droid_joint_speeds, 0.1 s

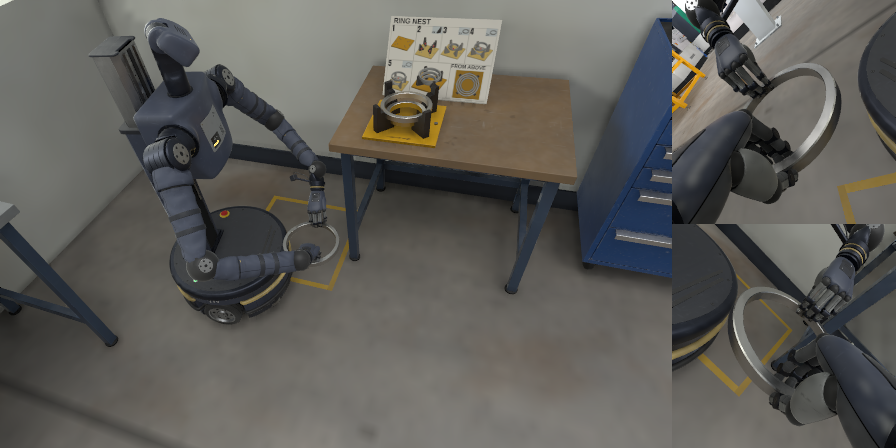R joints 21 40 -51 81 93 -55 -85, 406 -163 377, 0 13 -99, -3 99 13, 9, tips 16 35 124, 23 58 126, 4 59 126, -12 64 121, -26 54 109. L joints 24 32 -61 85 80 -45 -65, 400 52 377, 1 -14 -99, -3 99 -14, 9, tips 15 -34 124, 21 -58 126, 5 -59 126, -12 -64 121, -27 -53 109. Torso joints 420. Base. Camera 743 -1124 1624, -15 68 -72, 99 13 -8

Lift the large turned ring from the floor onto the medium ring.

[0.10, 0.23, -0.09, 0.87, -0.38, 0.04, 0.97, 1.00, 0.000, 0.000, 0.000, 0.000, 0.000, 0.000, 0.000, 0.000, 0.000, 0.000, 0.000, 0.000, 0.000, 0.000, 0.000, 0.09, 0.54, 0.06, 0.75, 0.07, -0.16, 0.38, 1.00, 0.000, 0.000, 0.000, 0.000, 0.000, 0.000, 0.000, 0.000, 0.000, 0.000, 0.000, 0.000, 0.000, 0.000, 0.000, -0.003, 0.000, 0.000, 0.00]
